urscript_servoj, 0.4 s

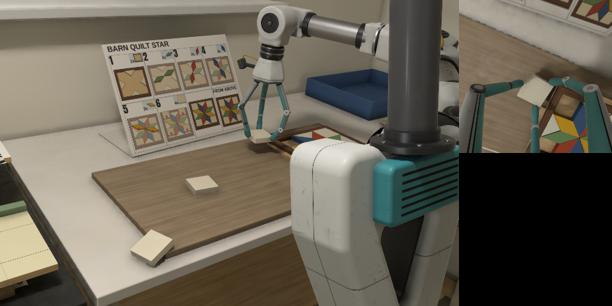R joints 118 50 -101 73 -80 90 -62, 682 -301 852, 2 4 -100, -10 -99 -4, 61, tips 0 -34 199, 33 19 200, -34 19 200. Torso joints 179. Base. Camera -221 446 1316, 74 -53 -41, -56 -83 7
servoj([2.0537, 0.8667, -1.7651, 1.2703, -1.3976, 1.5768, -1.0769])
rq_move(166)
set_thumb([0.000, -0.034, 0.199])
set_index([0.033, 0.019, 0.200])
set_middle([-0.034, 0.019, 0.200])
set_torso([0.179])
set_base([0.000, 0.000, 0.0000])

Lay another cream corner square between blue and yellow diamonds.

servoj([2.0546, 1.0166, -1.7692, 1.2468, -1.4136, 1.5826, -1.3472])
rq_move(187)
set_thumb([0.000, -0.033, 0.199])
set_index([0.028, 0.016, 0.199])
set_middle([-0.029, 0.018, 0.199])
